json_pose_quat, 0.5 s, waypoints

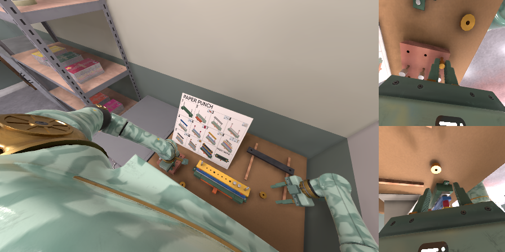R 399 -251 111, -25 43 -87, -87 -50 0, 55. L 250 266 75, -1 0 -100, -100 -1 1, 13. Base. Camera 77 40 788, 53 33 -78, 53 -85 0
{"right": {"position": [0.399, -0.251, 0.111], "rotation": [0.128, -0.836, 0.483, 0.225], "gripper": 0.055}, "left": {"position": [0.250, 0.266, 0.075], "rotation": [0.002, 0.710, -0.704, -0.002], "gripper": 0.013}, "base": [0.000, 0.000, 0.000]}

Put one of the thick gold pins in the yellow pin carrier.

{"left": {"position": [0.251, 0.261, 0.140], "gripper": 0.008}}
